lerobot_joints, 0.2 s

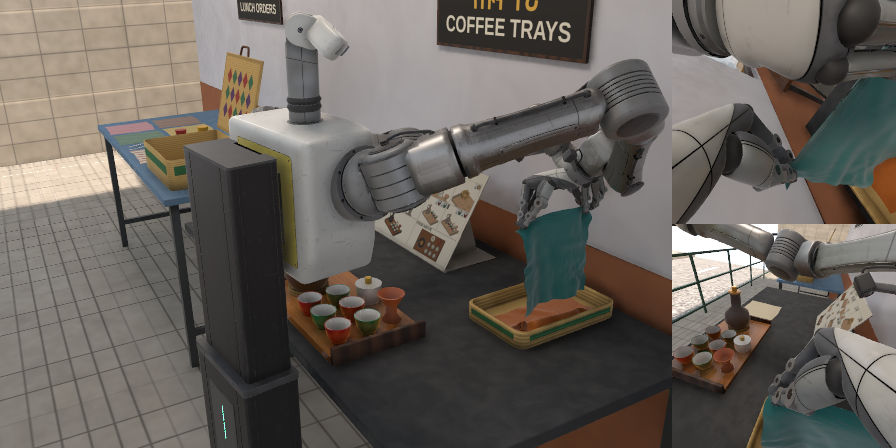R joints 103 60 -127 94 -9 55 107, 528 -144 283, -46 6 -89, 11 99 0, 0, tips 18 45 135, 26 52 135, 6 51 136, -11 51 132. L joints 73 11 -39 55 -108 66 119, 717 -166 283, 40 -5 -91, 12 99 0, 0, tips 17 -44 135, 25 -54 136, 7 -52 136, -11 -51 131. Torso joints 784. Base. Camera -576 -1086 828, 50 79 -36, 83 -55 -4
{"right_j1.pos": 103.2, "right_j2.pos": 60.2, "right_j3.pos": -126.6, "right_j4.pos": 94.3, "right_j5.pos": -9.1, "right_j6.pos": 55.4, "right_j7.pos": 107.0, "right_grip.pos": 0, "right_thumb_x.pos": 17.6, "right_thumb_y.pos": 45.3, "right_thumb_z.pos": 135.0, "right_index_x.pos": 25.9, "right_index_y.pos": 52.3, "right_index_z.pos": 135.1, "right_middle_x.pos": 5.6, "right_middle_y.pos": 51.3, "right_middle_z.pos": 135.6, "right_ring_x.pos": -10.9, "right_ring_y.pos": 51.3, "right_ring_z.pos": 131.7, "left_j1.pos": 73.5, "left_j2.pos": 11.4, "left_j3.pos": -39.4, "left_j4.pos": 55.5, "left_j5.pos": -108.3, "left_j6.pos": 66.0, "left_j7.pos": 119.3, "left_grip.pos": 0, "left_thumb_x.pos": 17.3, "left_thumb_y.pos": -44.0, "left_thumb_z.pos": 135.4, "left_index_x.pos": 24.9, "left_index_y.pos": -53.8, "left_index_z.pos": 135.5, "left_middle_x.pos": 6.5, "left_middle_y.pos": -52.1, "left_middle_z.pos": 136.2, "left_ring_x.pos": -11.2, "left_ring_y.pos": -51.0, "left_ring_z.pos": 131.4, "t1.pos": 783.7, "forward.pos": 0.0, "left.pos": 0.0, "turn_left.pos": 0.0}

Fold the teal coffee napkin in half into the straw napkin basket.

{"right_j1.pos": 101.3, "right_j2.pos": 61.2, "right_j3.pos": -125.4, "right_j4.pos": 93.8, "right_j5.pos": -10.8, "right_j6.pos": 55.9, "right_j7.pos": 107.3, "right_grip.pos": 0, "right_thumb_x.pos": 20.2, "right_thumb_y.pos": 65.1, "right_thumb_z.pos": 127.7, "right_index_x.pos": 22.6, "right_index_y.pos": 42.9, "right_index_z.pos": 131.3, "right_middle_x.pos": 5.5, "right_middle_y.pos": 45.5, "right_middle_z.pos": 132.6, "right_ring_x.pos": -11.0, "right_ring_y.pos": 51.1, "right_ring_z.pos": 131.7, "left_j1.pos": 73.3, "left_j2.pos": 10.4, "left_j3.pos": -39.9, "left_j4.pos": 54.6, "left_j5.pos": -108.8, "left_j6.pos": 65.0, "left_j7.pos": 119.6, "left_grip.pos": 0, "left_thumb_x.pos": 20.0, "left_thumb_y.pos": -66.0, "left_thumb_z.pos": 127.2, "left_index_x.pos": 22.0, "left_index_y.pos": -42.4, "left_index_z.pos": 131.8, "left_middle_x.pos": 6.0, "left_middle_y.pos": -46.4, "left_middle_z.pos": 133.1, "left_ring_x.pos": -11.2, "left_ring_y.pos": -51.7, "left_ring_z.pos": 131.4, "t1.pos": 783.7, "forward.pos": 0.0, "left.pos": 0.0, "turn_left.pos": 0.0}
